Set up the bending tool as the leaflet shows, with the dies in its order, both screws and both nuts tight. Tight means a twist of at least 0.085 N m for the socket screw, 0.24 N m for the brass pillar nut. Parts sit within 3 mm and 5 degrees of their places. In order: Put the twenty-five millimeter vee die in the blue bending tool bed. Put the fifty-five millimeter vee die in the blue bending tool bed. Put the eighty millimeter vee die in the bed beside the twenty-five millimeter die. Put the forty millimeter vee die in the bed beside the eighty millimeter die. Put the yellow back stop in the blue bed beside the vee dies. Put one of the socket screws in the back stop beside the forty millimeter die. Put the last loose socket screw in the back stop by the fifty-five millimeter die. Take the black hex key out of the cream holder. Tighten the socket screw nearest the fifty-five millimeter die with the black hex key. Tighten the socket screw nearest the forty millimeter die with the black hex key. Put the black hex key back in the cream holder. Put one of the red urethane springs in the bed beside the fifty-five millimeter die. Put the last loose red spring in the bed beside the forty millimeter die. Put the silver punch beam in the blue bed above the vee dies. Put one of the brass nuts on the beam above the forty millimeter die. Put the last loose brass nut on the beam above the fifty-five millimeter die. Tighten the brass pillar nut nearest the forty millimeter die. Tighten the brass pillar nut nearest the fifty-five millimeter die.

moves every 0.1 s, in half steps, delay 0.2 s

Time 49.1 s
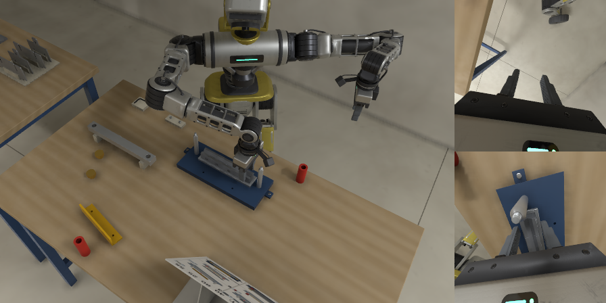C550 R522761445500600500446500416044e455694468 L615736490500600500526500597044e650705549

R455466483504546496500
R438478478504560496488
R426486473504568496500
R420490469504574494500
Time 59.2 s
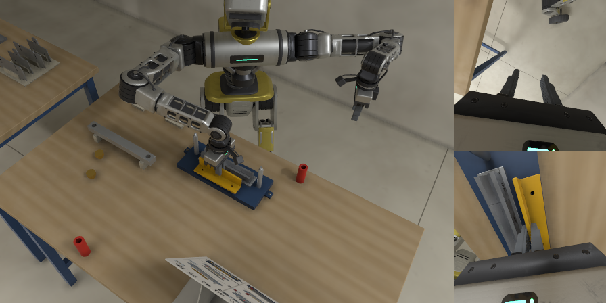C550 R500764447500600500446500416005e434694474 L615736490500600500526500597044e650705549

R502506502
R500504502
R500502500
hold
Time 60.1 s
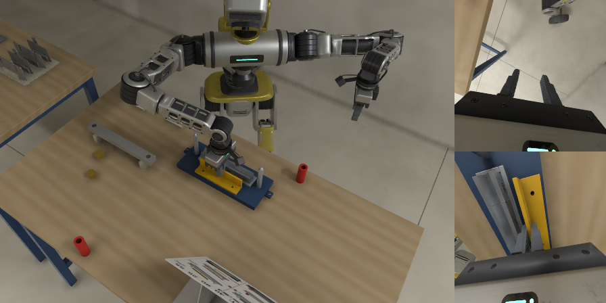C550 R500766447499600500446500416005e435695473 L615736490500600500526500597044e650705549

hold
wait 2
R500490500
R500478500
R500464500
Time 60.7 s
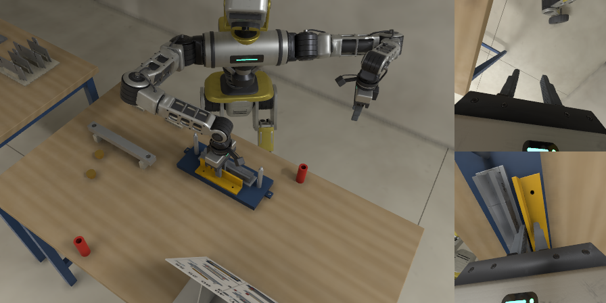C550 R500766447500600501446501416015e435695473 L615736490500600500526500597044e650705549

R500452502
R494438502
R488430505
R481428509e483464521
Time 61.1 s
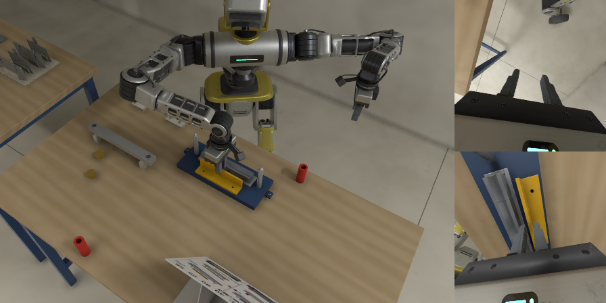C550 R500758447500600501446500416015e435692474 L615736490500600500526500597044e650705549

R475434512
R477450510
R482468507
R490484505
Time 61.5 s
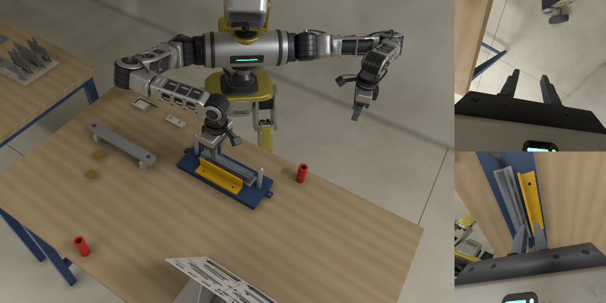C550 R497744449500600501446500416015e431685479 L615736490500600500526500597044e650705549

hold
hold
hold
B499500496
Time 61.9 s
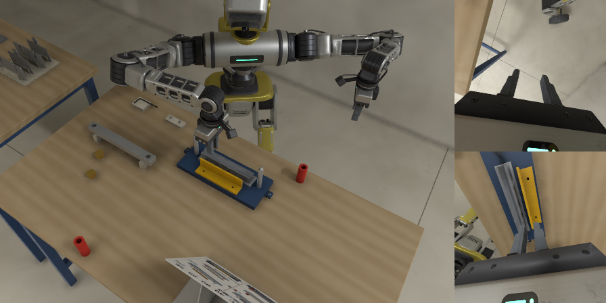C550 R494738450500600501446501416015e429683481 L615735490500600500526500597044e650705549

B495500486
B490500473
L498500500 B485500459
R498500500 B481501447
R498500500 B477502438
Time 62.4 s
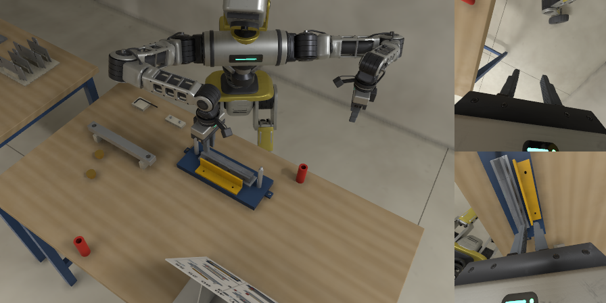C550 R489738453499600501442501418015e425683487 L612736488500600500530500595044e649705545

L500498500500502500500 B475502433
R499498502 B474501430
B475501429
B476502432
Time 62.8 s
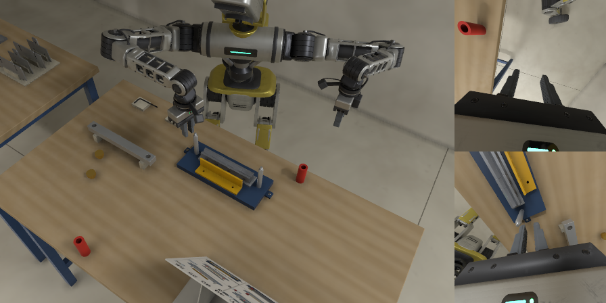C550 R473738468500600501430501429015e414683515 L600736483500600500545500589044e645705531

B478502439
B481501449
B486500460
R501502497 B490500472
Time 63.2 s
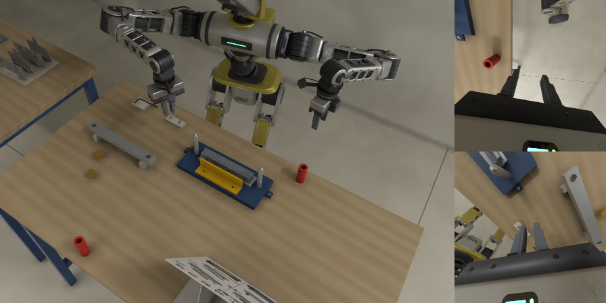C550 R453738494500600501415501447015e407683549 L581735478500600500565500576044e637705516

B495500487
R503500498 L503502501500498500500
hold
hold
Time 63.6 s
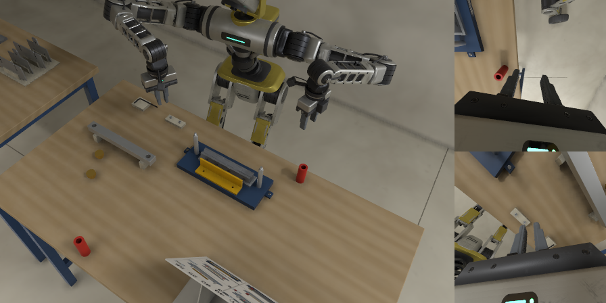C550 R448738505500600501411501455015e407683563 L573735478500600500572500570044e632705511

hold
R492500513500492500500 L491502504500514500500
R481498525500484500500 L478504507500530500500
R465498545500474500500 L460506512500550500500
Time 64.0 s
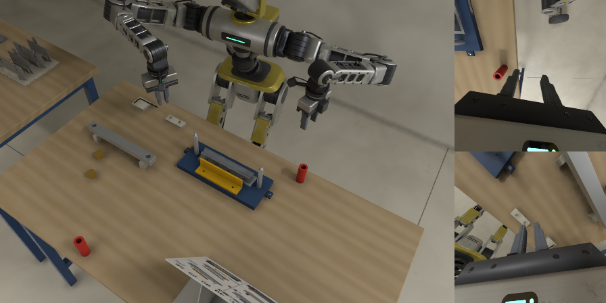C550 R448738504500600501411501455015e407683563 L573736478500600500571500571044e633705511

R455496562500462500500 L443508516500570500500
R442496575499456498500 L430510521500588500500
R434496585500454500500 L420512525500598500484
R434496588500452500500 L412512528500602500500e448452451
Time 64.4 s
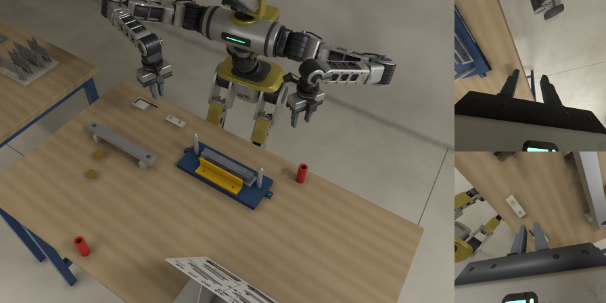C550 R443738511500600501419500441015e402686573 L567737480500600500588500547044e629701506

R435496590500452500500 L411512529501602502500e435452450
R433496591500452500500 L406512529501602502500e424458448
R434496588502452499500 L403512531500602500500e413464445
R440496579503456501500 L400512531500602500500e402472448
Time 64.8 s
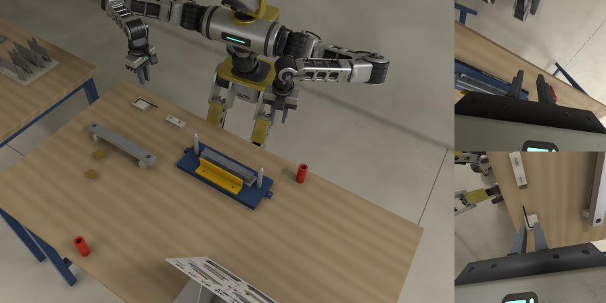C550 R427737533500600500449500414015e395694597 L546740486501600500593499464028e617691495

R449496568501460502500 L399512529501602502500e398480455
R463496549501468502500 L399514529501602502500e392488462
R476498533502480499500 L397514530499602503500e389496468
R487500516502490499500 L397516530499602503500e388504477
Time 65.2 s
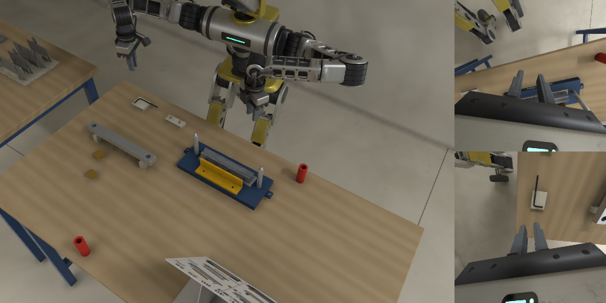C550 R414736550500600499481499402015e397703617 L524743493501600500540500408028e595684484

L397516530501600502500e386512485
L397516530500600500500e385518493
L397518530498602501500e390522502
L399520529499602503500e397526509
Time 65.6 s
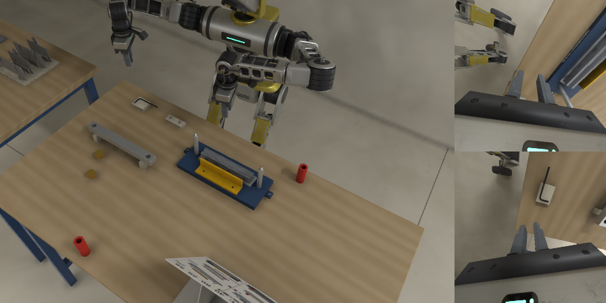C550 R410736555500600500491500400015e398706621 L502746501501600500464501407028e570685479

L402520527501602502500e405526516
L406522525498602501500e407528524
L407524526498602501500e412530530
L410526524499602503500e417532534
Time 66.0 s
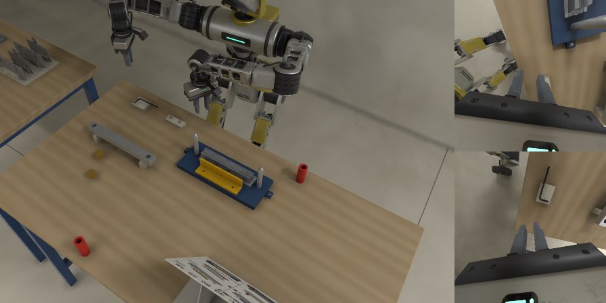C550 R410736555500600500491500400015e398705621 L480751508501600501408501460028e546690481

L416528523499600503500e426530537
L426530519498592501500
L438534515498580501500
L455534508498558501500
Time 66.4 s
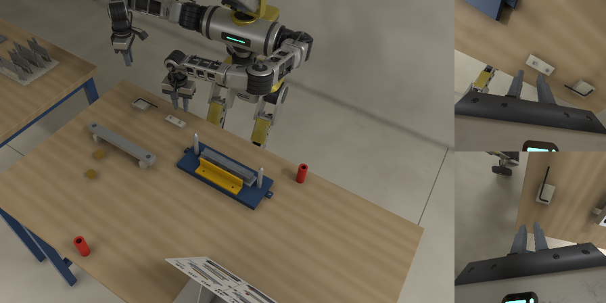C550 R410736555500600500491500400015e398705621 L460756514500600501407500537028e527697488

L472532502498538501500
L486526500501520502500
L496518498
L501508497
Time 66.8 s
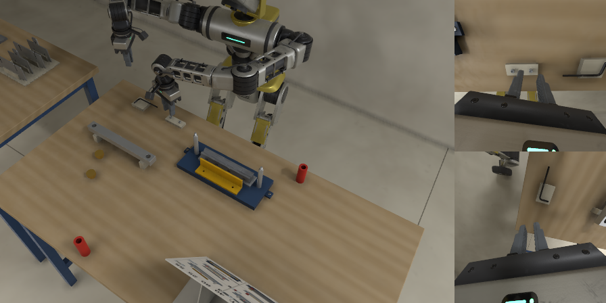C550 R410736555500600500491500400015e398706621 L450763517501600500432500573028e518704495

hold
hold
hold
hold
L501512502
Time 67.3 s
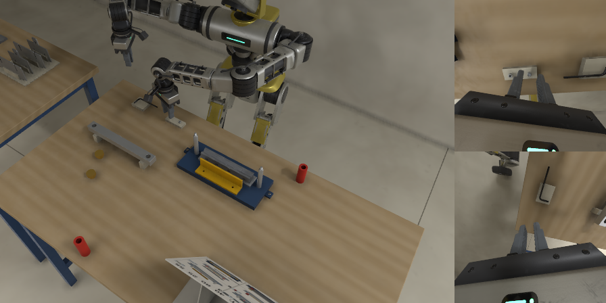C550 R410736555500600500491500400015e398706621 L449766517500600501436500577028e517705495

L501522502
L501526502
L500522500
L500514500
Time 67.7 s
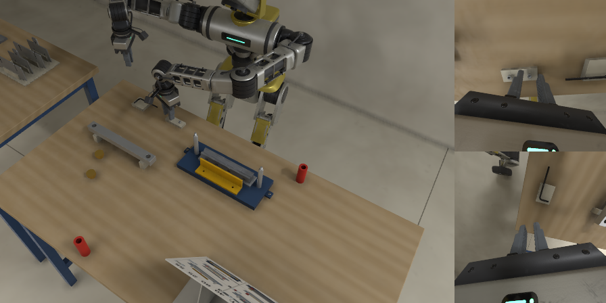C550 R410736555500600500491500400015e398706621 L449769517500600501436500577028e517707495

hold
hold
L500500500500500500472
hold
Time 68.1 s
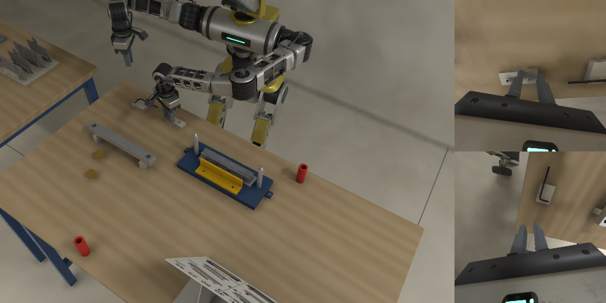C550 R410736555500600500491500400015e398706621 L449772517500600501436500577028e517709495

hold
hold
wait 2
L500490500e497486502
R500500500500502500500 L500476500
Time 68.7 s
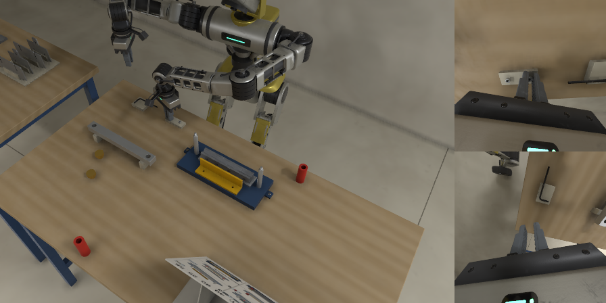C550 R410736555500600500491500400015e398706621 L449772517500600501436500577009e517709495

R502502499500514500500 L503460501
R504504495500528500500 L508448497500498500500
R509508492500550500500 L523438492499492498500
R514514488500572500516 L542436484499486498500
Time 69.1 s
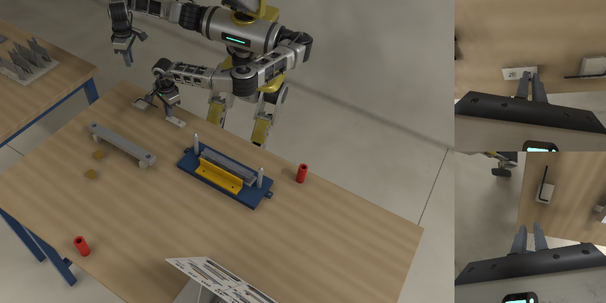C550 R411736554500600500483500401015e398706621 L449765517500600500436500577009e518705495

R516516484500588500500 L563440472500480500500
R517516482500598500500 L577448458500476500500e575466454
R518518481500602500500 L585458443502474499500e588468455
R521520481500602500500 L587466432502474499500
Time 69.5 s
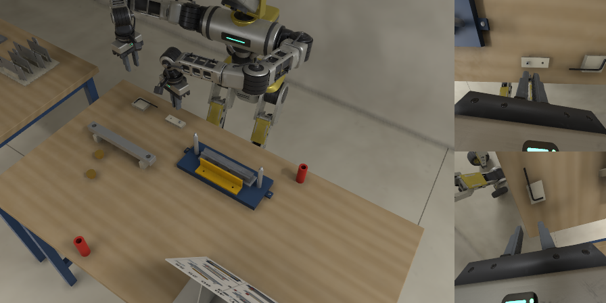C550 R413739552501600500439501420031e397705619 L458753514500600500429500570009e526698489

R521520481501602502500e495490482 L586474423501476497500
R522520478500604500500e497482478 L580482415501476497500
R522520478498604501500e495488479 L576490408500476500500
R520522479500602500500e496492476 L571496404500476500500
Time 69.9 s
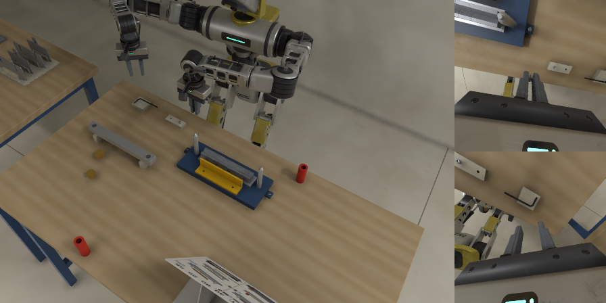C550 R418743547500600500400500496031e396703615 L479744497500600500415500553009e546693480

R520524479500602500500 L564502402499476498500
R520524479500604500500 L558506400499478498500
R520526479500604500500 L555510398500480500500
R520526479498604501500 L550514394500478500500
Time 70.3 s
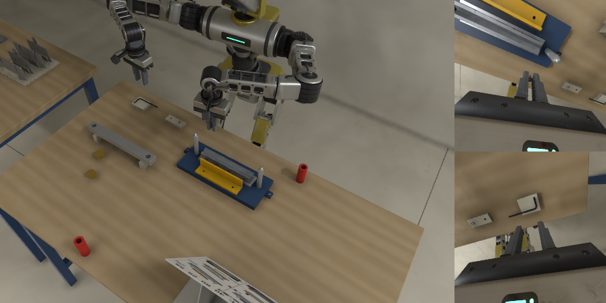C550 R423749542500600500427500568031e395701610 L494744475500600500407500537009e564694476

R521526481500604500500e498492472 L546518392499478498500e522506500
R518528483500602500500e500490471 L540522394499480498500
R513532484500594500500 L531526399498482501500
R513534487500580500500 L524534414498484501500
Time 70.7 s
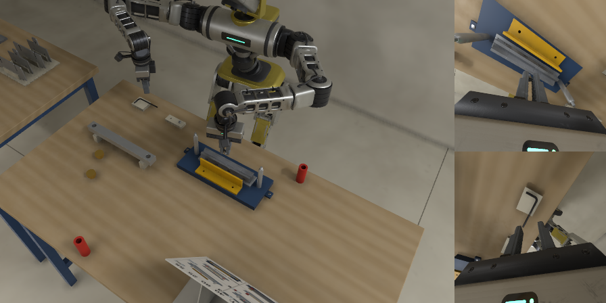C550 R427755538500600500497500600031e395700603 L505747452500600501402500521009e572697476

R511534491500560500500 L515540437497488499500
R507532496498540501500 L507544459497492499500
R503524498499520498500 L501544480
R502516499499506498500 L500540493
